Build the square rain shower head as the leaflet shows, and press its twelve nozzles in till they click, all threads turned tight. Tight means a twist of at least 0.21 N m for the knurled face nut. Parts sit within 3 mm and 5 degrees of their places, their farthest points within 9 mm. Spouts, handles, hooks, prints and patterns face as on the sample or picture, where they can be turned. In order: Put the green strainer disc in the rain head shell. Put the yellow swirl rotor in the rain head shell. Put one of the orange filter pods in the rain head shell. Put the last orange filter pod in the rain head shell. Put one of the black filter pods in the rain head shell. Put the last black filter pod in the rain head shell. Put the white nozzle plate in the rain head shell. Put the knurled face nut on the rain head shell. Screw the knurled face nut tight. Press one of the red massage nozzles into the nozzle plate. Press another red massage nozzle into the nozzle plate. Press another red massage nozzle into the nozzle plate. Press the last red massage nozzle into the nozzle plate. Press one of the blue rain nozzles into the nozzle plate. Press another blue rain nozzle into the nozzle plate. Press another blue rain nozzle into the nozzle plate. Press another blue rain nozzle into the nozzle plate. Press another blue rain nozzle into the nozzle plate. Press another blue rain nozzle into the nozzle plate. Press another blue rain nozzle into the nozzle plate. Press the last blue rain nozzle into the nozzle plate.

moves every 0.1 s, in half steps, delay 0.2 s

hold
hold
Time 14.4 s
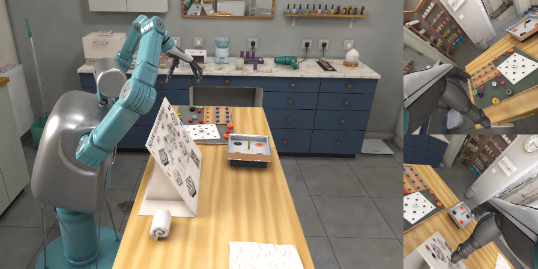C526 R483604574500600500599500516096t515488623i521606624m504606625e449598512 L456618679500600500401500484096t515512623i524395624m506394625e397622712

Li501500500
Li502500500m501500500
Lm502500500
Li502500500
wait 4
B501498495
B503494484
B505489469
B507484454
B509480443
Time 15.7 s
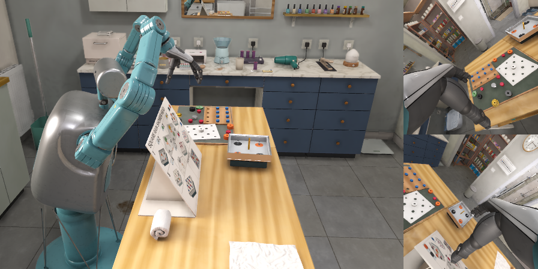C526 R483604571500600500599500514096t515488623i521606624m504606625e448598509 L459618677500600500401500486096t515512623i524395624m506394625e401623710

B510477436
B511475433
B511476433
B509478438
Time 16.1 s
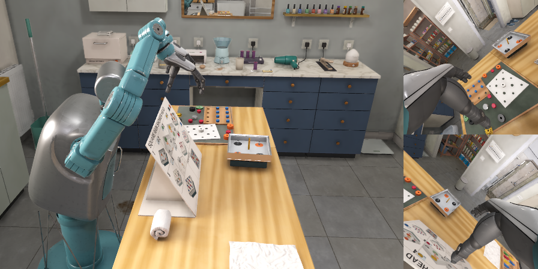C526 R485604542500600500600500497096t515488623i521606624m504606625e440598486 L479619650500600500400500503096t515512623i524395624m506394625e427622692

B508481446
B507485458
B505490472
B502496488
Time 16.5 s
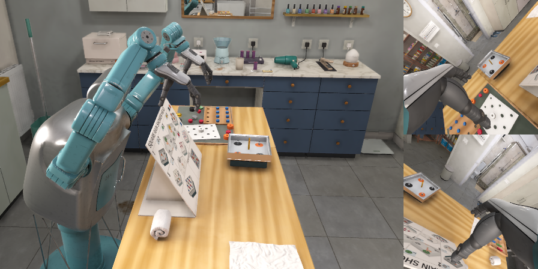C526 R481604508500600500597500478096t515488623i521606624m504606625e426598462 L495618615500600500402500522096t515512623i524395624m506394625e453622667

hold
hold
hold
hold
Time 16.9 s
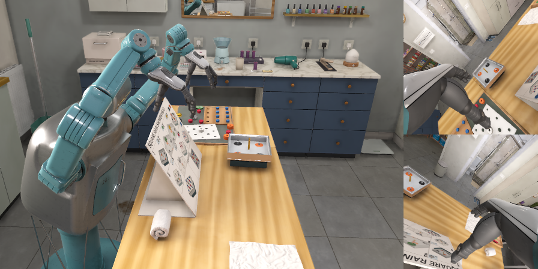C526 R478604499500600500596500473096t515488623i521606624m504606625e421598456 L499618605500600500404500527096t515512623i524395624m506394625e459622659

hold
hold
R498502492 L502504515500502500500t500496501i500507501m500504500
R495504482500502500500 L504506532500504500500t500491501i500513501m500510500e502524512
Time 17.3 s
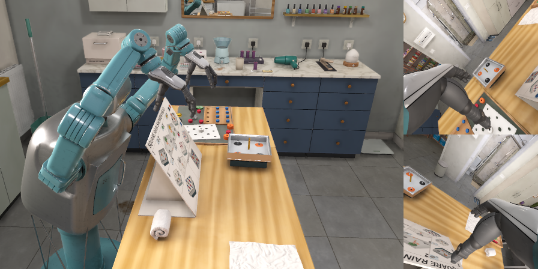C526 R478604499500600500596500473096t515488623i521606624m504606625e422598456 L499618606500600500404500527096t515512623i524395624m506394625e459622660

R488508470500504500500 L507510549500506500500t500489501i500514501m500512500
R484512456500506500500 L509514564500506500500t500487500i500511500m500512500
R478516437500510500500 L509516573500504500500t500488500i500511500m500512500
R472520422500512500500 L511516579t500488500i500510500m500512500
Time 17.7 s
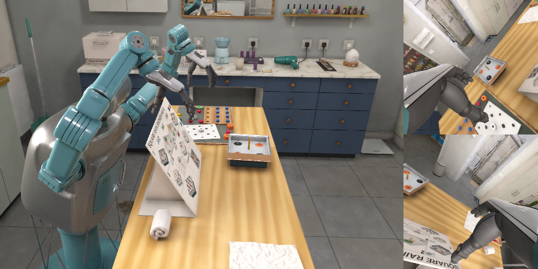C526 R477606495500600500596500471096t515488623i521606624m504606625e420599453 L500620613500600500405500530081t515502624i524408626m506404625e459627662

R466522409500514500500 L511516581t500494500i500504500m500510500
R462524402500514500500 L510516582500498500500t500495500i500503500m500505500
R461526398498514501500 L510516582500492500500t499500500i500501500m501500500
R463526399499514503500e446538446 L511518581502488499500t500496500i500503500m500501500
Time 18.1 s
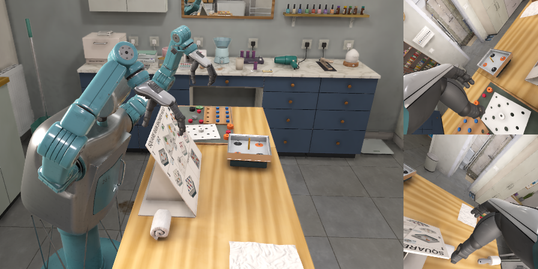C526 R471610477501600500593499462096t515488623i521606624m504606625e414604441 L502624630500600500405500531057t515490624i524418626m506418625e454634668

R463526399501514502500 L511518581502484499500t500499500i500501500
R462524397500514500500 L511518579500478500500t500498500i500501500m500502500
R462524397498516501500 L511516579500472500500t500495500i500502500m500504500
R463526399498516501500 L511516581503468501500t500499500i500499500m500501500e480512509
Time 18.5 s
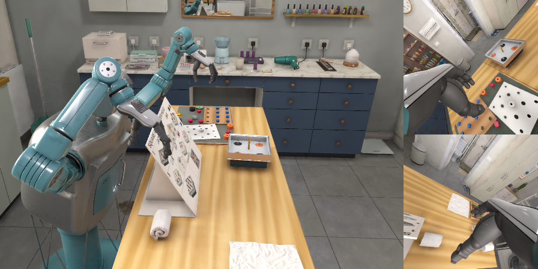C526 R462615456500600501588500453096t515488623i521606624m504606625e403613429 L504627648500600500402500522053t515488624i524420626m506419625e450640672

R463526399500514500500e446544471 L511518581503466501500i500499500
R463526399500514500500e445540476 L511520579500464500500
R463524399498514501500 L511524579500462500500m500499500
R463526399498514501500 L510530577502460499500
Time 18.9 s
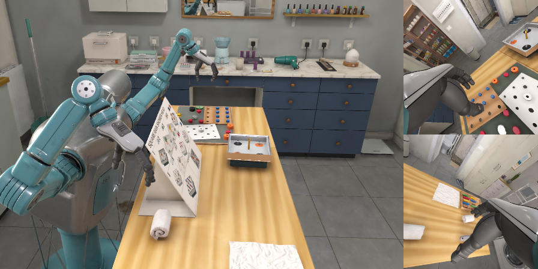C526 R455621434500600501583500444096t515488623i521606624m504606625e392623421 L507631665500600500400500498051t515486624i524420626m506420625e447643674

R462526397500516500500 L511538572502460499500
R463526399500516500500 L510546566502462499500
R466522409498514501500 L508556558502466499500
R472520422498510501500e489530493 L506562547500470500500
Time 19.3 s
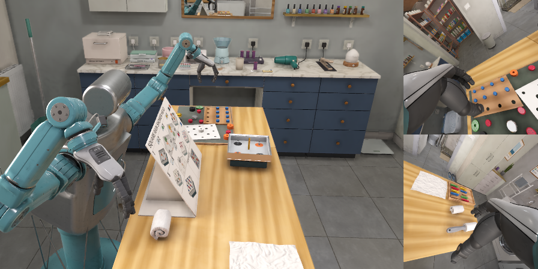C526 R447626412500600501576500435096t515488623i521606624m504606625e384632417 L509638681500600500405500470052t515487624i524420626m506420625e445647676

R478516437498508501500e495526496 L503560530500480500500e473530509
R484514452500508500500 L501550513500490500500e473522509
R488506470 L500532504e480514505
R493502483 L501516502500498500500e489508501
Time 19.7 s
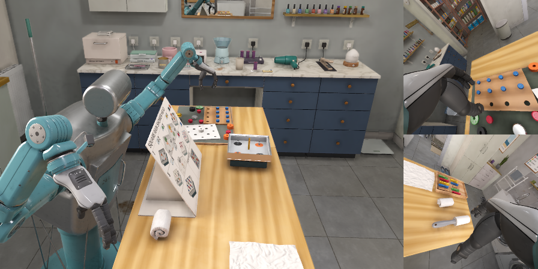C526 R441631396500600500571501430096t515488623i521606624m504606625e380639416 L510650689500600500412500453052t515487624i524420626m506420625e440654678

R499502494 L500508500e496502500
L500502500e497502499
Le500500500
hold
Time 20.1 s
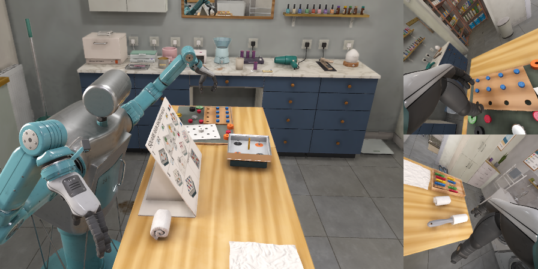C526 R440631393500600501570500429096t515488623i521606624m504606625e379640415 L510654690500600500413500451052t515487624i524420626m506420625e437656678

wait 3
R502502499 L500502500
R502502499498502501500e491494500 Le486490503
Re482488501 L500502500e478480506
R498500501500500500500e476484502 Le474474508
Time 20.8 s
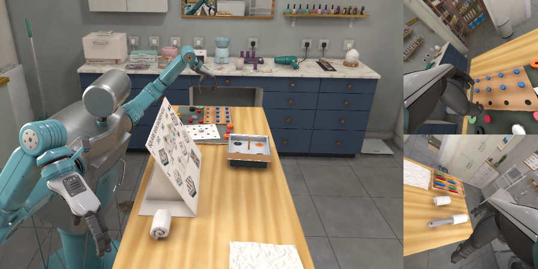C526 R440631393500600500570500429096t515488623i521606624m504606625e379640415 L510654690500600500413500451052t515487624i524420626m506420625e437656678

Re473482501 Le476474507
Re474480503 Le476472507
Re474478503 Le476472507
R500500500e477480504 L500500500e478474506
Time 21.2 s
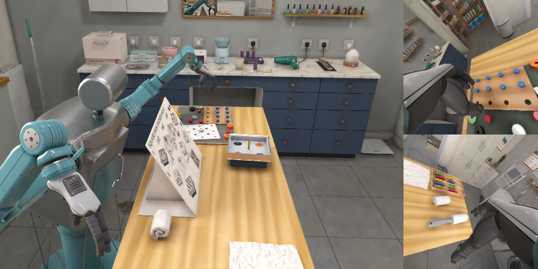C526 R440631393500600500570500428096t515488623i521606624m504606625e375637416 L510654690500600500413500451052t515487624i524420626m506420625e432651680

R500498500e481482504 Le484478504
Re488490502 Le488486502
hold
hold
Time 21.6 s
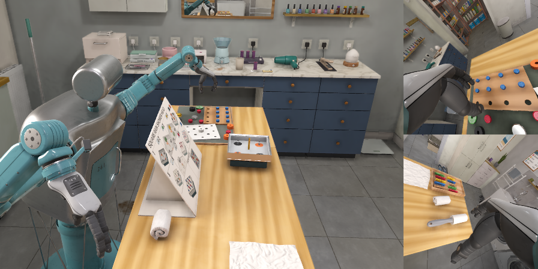C526 R440631393499600500570500428096t515488623i521606624m504606625e370632416 L510654690500600500413500451052t515487624i524420626m506420625e428645681

hold
hold
L496500509500488500500
L492506518500474500500
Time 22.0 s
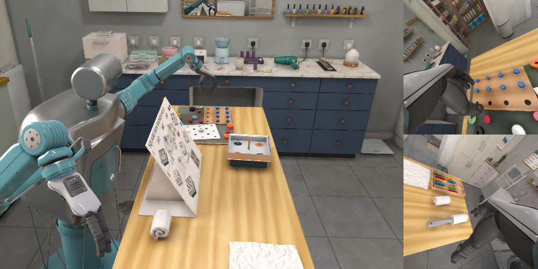C526 R440631393500600500570500428096t515488623i521606624m504606625e370632417 L510654690500600500413500451052t515487624i524420626m506420625e427645681

L486512528500466500500
L483516539500462500500
L480518550502462499500
L475522558502462499500
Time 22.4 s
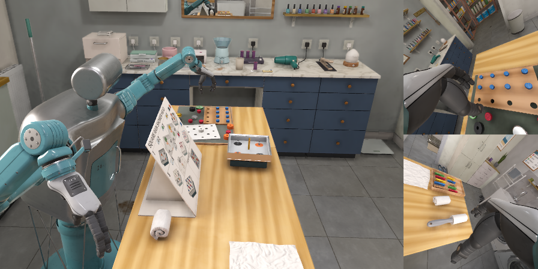C526 R440631393500600500570500428096t515488623i521606624m504606625e370632417 L508655693500600500421500439052t515487624i524420626m506420625e427645681

L473528561500460500500
L474534559500460500500
L477542552500462500500
L482550545501462502500
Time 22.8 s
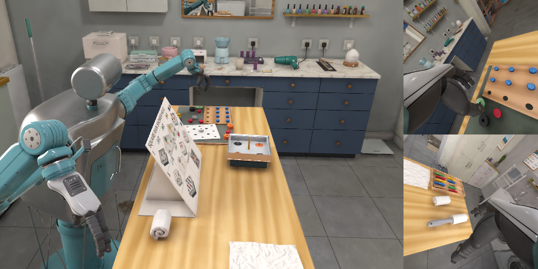C526 R440631393500600500570500428096t515488623i521606624m504606625e370632417 L503660705500600500442500419052t515487624i524420626m506420625e424646681

Re499500498 L487554533500466500500e497510499
L491552521502474499500
L495542512502484499500
L499534505
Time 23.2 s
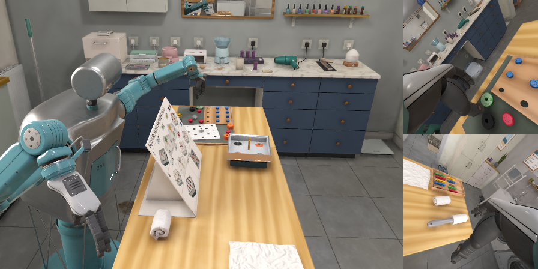C526 R440631393500600500570500428096t515488623i521606624m504606625e370632417 L499670715500600500466500406052t515487624i524420626m506420625e422647682

L501522502500498500500
L500512500
hold
hold
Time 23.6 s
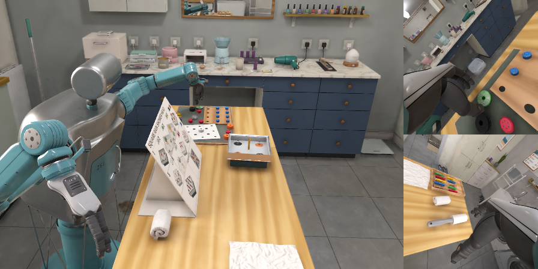C526 R440631393500600500570500428096t515488623i521606624m504606625e370632417 L499678716500600501473501404052t515487624i524420626m506420625e421648682

hold
L502500499
L505500497
L507500496498500501500
L505500497
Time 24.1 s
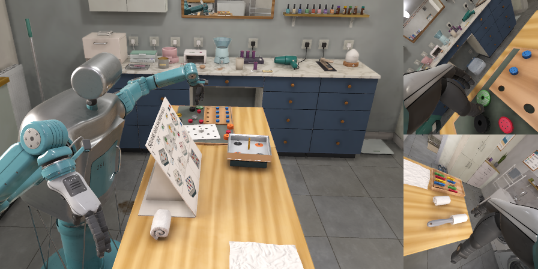C526 R440631393500600500570500428096t515488623i521606624m504606625e370632417 L499678716500600500473501404052t515487624i524420626m506420625e421648682

L503508498
L501516497
L499522498
L498526501
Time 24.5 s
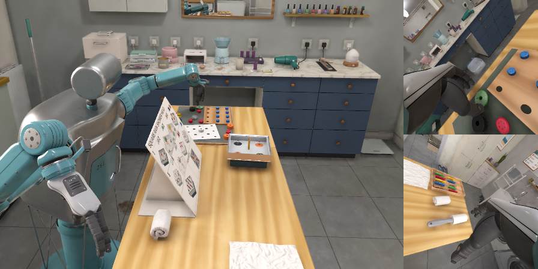C526 R440631393500600500570500428096t515488623i521606624m504606625e370632417 L500679716500600500474500404052t515487624i524420626m506420625e422647682

L500524500
L500520500
L500514500
L500510500
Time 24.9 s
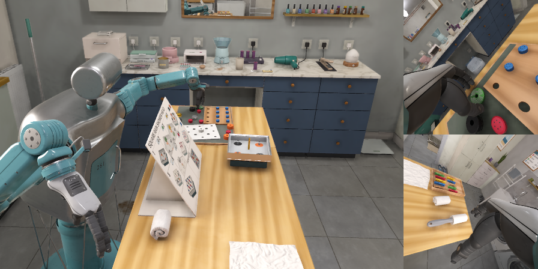C526 R440631393500600500570500428096t515488623i521606624m504606625e370632417 L500684715500600500473500404052t515487624i524420626m506420625e421648682

L500506500
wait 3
Lt500497500i500503500m500503500
Lt500495500i500505500m500505500
hold
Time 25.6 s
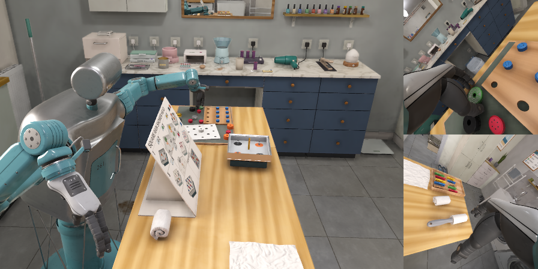C526 R440631393500600500570500428096t515488623i521606624m504606625e370632417 L500686715500600500473500404052t515487624i524420626m506420625e421648682

Lt500495500i500505500m500505500
Lt500496500i500506500m500505500
Lt500496500i500506500m500505500
Lt500496500i500507500m500505500
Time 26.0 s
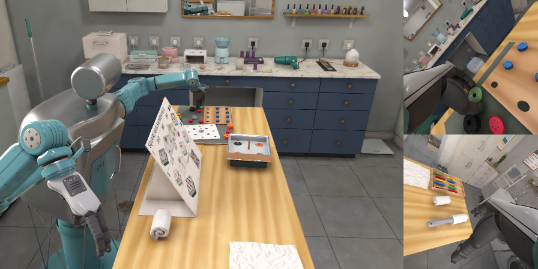C526 R440631393500600500570500428096t515488623i521606624m504606625e370632417 L500686715500600500473500404043t515482624i524423626m506425625e421648682

Lt500501500i500507500m501500500
L500502500t500499500i500502500m500501500
Lt500495499i499503499m500502499
L500502500t501492499m500503499
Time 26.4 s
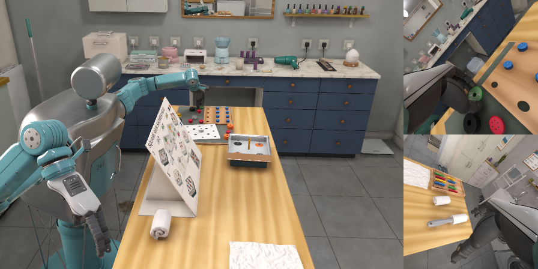C526 R440631393500600500570500428096t515488623i521606624m504606625e370632417 L500686715500600500473500404037t515480625i524428626m506429626e421648682

L500496500i499503499m500503499
L500488500
L500470500i500504499m500503499
L501454497t500494499
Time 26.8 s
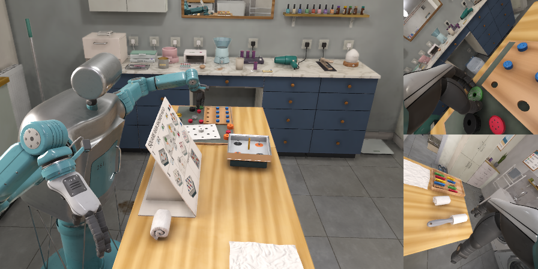C526 R440631393500600500570500428096t515488623i521606624m504606625e370632417 L500686715500600500473500404036t515480624i524429626m506429625e421648682

L505440485500504500500
L513434467500510500500
L524440438500520500500
L532452415500528500500
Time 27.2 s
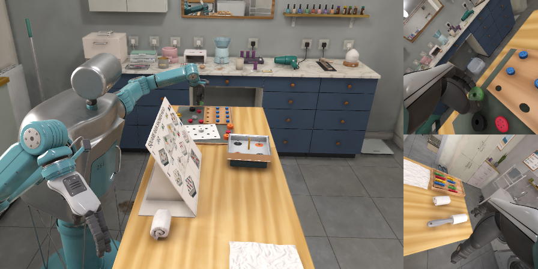C526 R440631393500600500570500428096t515488623i521606624m504606625e370632417 L500677714500600500473500404035t515480625i524429625m506429625e422647682

L536466401500532500500
L537478396500534500500
L537486396500534500500
L537490396500534500500
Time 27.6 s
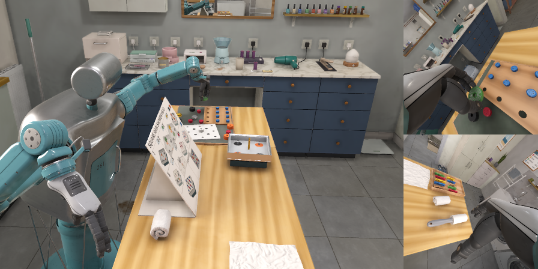C526 R440631393500600500570500428096t515488623i521606624m504606625e370632417 L506666698500600500455500411035t515480625i524429625m506429625e426644681

L539492395498534501500
L539490395498534501500
L539490395500534500500
L539490395500534500500
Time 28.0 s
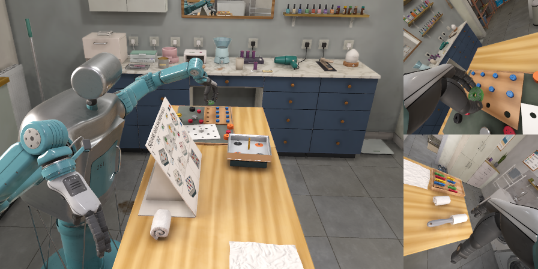C526 R440631393500600500570500428096t515488623i521606624m504606625e370632417 L514664676500600500434500425035t515480625i524429625m506429625e433641680

L539492395498534501500e548476480
Re497496502 L537492396497534499500e546472476
L537490396499534498500e548472475
L537490396500534500500e552476470
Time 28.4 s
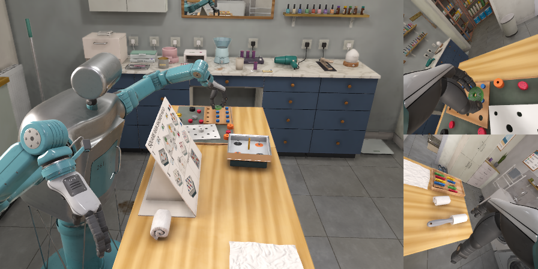C526 R440631393500600500570500428096t515488623i521606624m504606625e370631417 L523662653499600500418500443035t515480625i524429625m506429625e443637676

L539492395500534500500e554476465
L539490395499534498500e552476461
L537490396497534499500e551476457
L538490398498534501500e551474452
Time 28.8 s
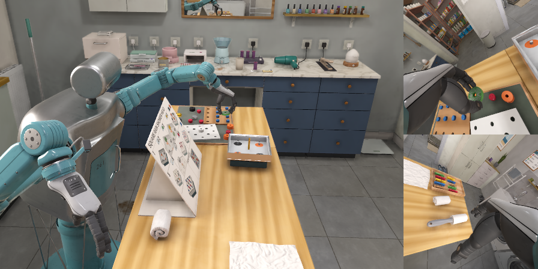C526 R440631393500600500570500428096t515488623i521606624m504606625e369631417 L531660631500600501406500466035t515480624i524429625m506429625e454632669

L540490397500536500500
L539490395499536498500
L536492394499534498500
L536496397499532498500
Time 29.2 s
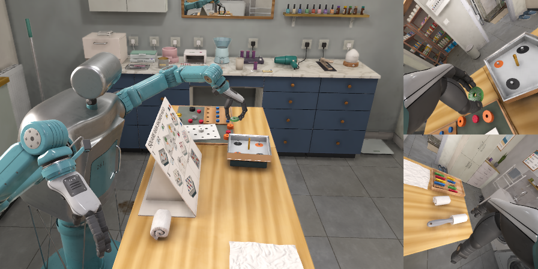C526 R440631393500600500570500428096t515488623i521606624m504606625e370631417 L539658609499600500400499491035t515480624i524429625m506429625e466626658

L534500407499530498500
L531506420500526500500
L524512438500520500500
L516518456499514498500e515502471
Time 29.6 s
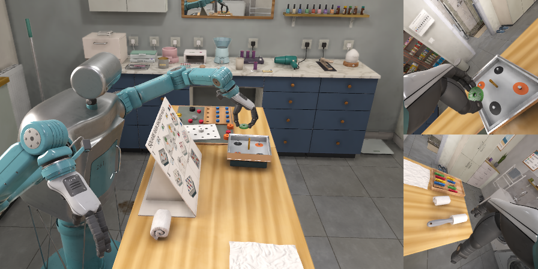C526 R440631393500600500570500428096t515488623i521606624m504606625e370631417 L547657587500600500401500515035t515480624i524429625m506429625e476624645

L508518477499508498500e506500487
L502512492
hold
L500504500
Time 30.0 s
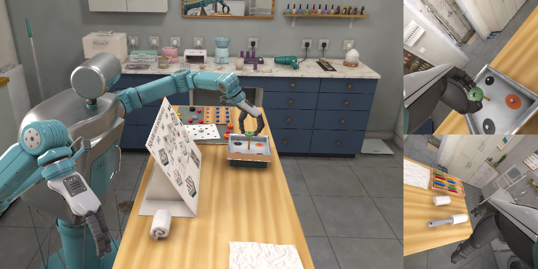C526 R440631393500600500570500428096t515488623i521606624m504606625e370631417 L551660577500600500403500526035t515480624i524429625m506429625e479625637

hold
hold
hold
L499504498
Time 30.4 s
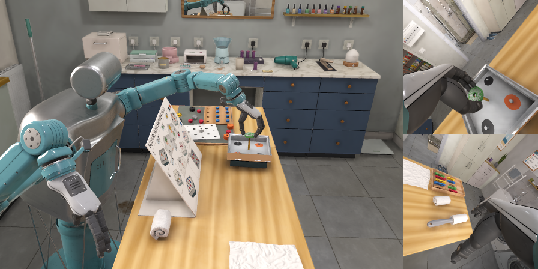C526 R440631393500600500570500428096t515488623i521606624m504606625e370631417 L551661577500600500403500526035t515480624i524429625m506429625e480625637

L498508497
L498510497
L499510498t501493499i499503500
L500510500
L500510500
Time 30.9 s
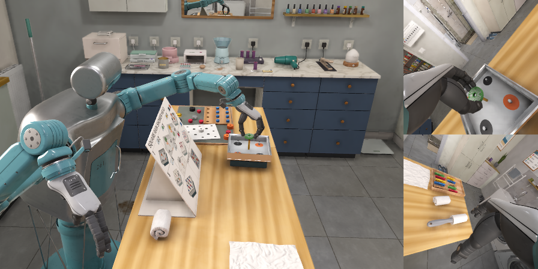C526 R440631393500600500570500428096t515488623i521606624m504606625e370631417 L550662576500600500403500526035t515480624i524429625m506429625e480626637

L500514500
L500520500
L500528500
L500534500
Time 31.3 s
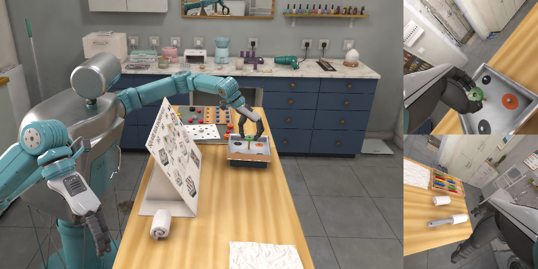C526 R440631393500600500570500428096t515488623i521606624m504606625e370631417 L550665576500600500403500526035t515480624i524429626m506429625e480627638

L500540500
L500540500
L500530500
L500518500
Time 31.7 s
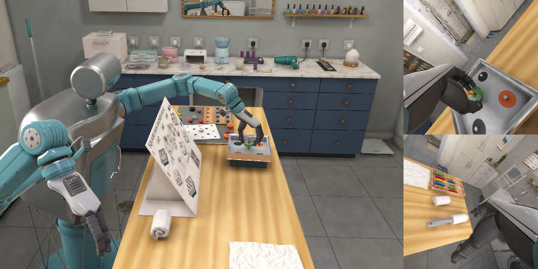C526 R440631393500600500570500428096t515488623i521606624m504606625e370631417 L551672576500600500403500526035t515480624i524429626m506429625e480630638

L500508500
hold
hold
hold
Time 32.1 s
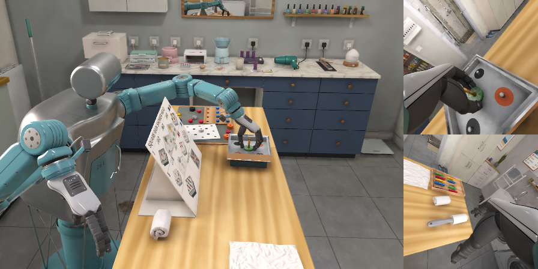C526 R440631393500600500570500428096t515488623i521606624m504606625e370631417 L551676576500600500403500526035t515480624i524429626m506429625e480632639

Lt500497500i500502500m500501500
L500498500500502500500t500501500i500501500m500501500
Li500499500m500499500
L500498500500500500500t500501500i500498500m500498500
L498492501t500502500i500497500m500497500
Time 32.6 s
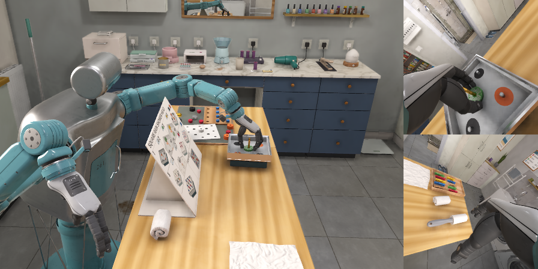C526 R440631393500600500570500428096t515488623i521606624m504606625e370631417 L551676576500600500404500527037t515480625i524428626m507429625e480632639

L500482500t500503500i500497500m500497500
L500466500t500505500i500494500m500494500
L500452500t500503500e499474494
L498432501e498466492
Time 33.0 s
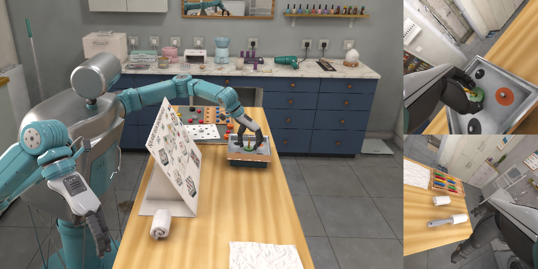C526 R440631393500600500570500428096t515488623i521606624m504606625e370631417 L550674576500600500404500526041t515482625i524426626m507426625e480631639

L493424508e493466499
L472440536500498500500
L452464569500496500500
L439486587500496500500i500500499
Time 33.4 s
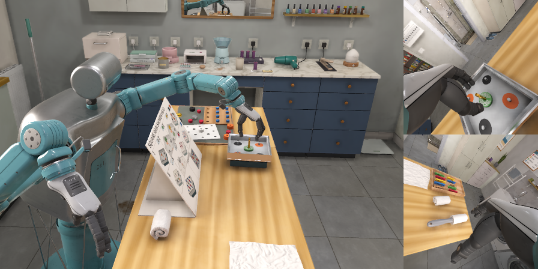C526 R440631393500600500570500428096t515488623i521606624m504606625e370632417 L550661577500600500404500527049t515485625i524421626m507421625e479625638

L437498591500494500500
L438506588499492503500
L438510588499490503500
L436510589501488502500
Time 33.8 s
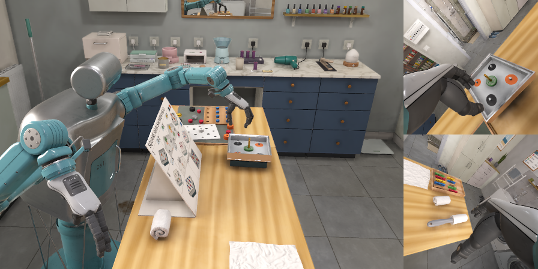C526 R440631393500600500570500428096t515488623i521606624m504606625e370632417 L538657593501600500403501523049t515485625i524421625m507421625e469626654

L436510589501486502500
L438510588501482502500
L438510588501478502500
L438508588500474500500
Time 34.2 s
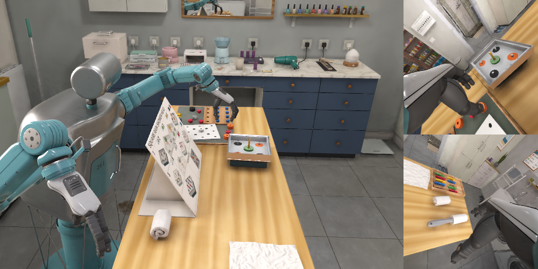C526 R440631393500600500570500428096t515488623i521606624m504606625e370632417 L525659612500600500401500515049t515486625i524421625m507421625e455632669

L438508588500472500500
L438510588501468502500
L438510588501464502500e428536523
Re503504498 L438510588501462502500e430540514
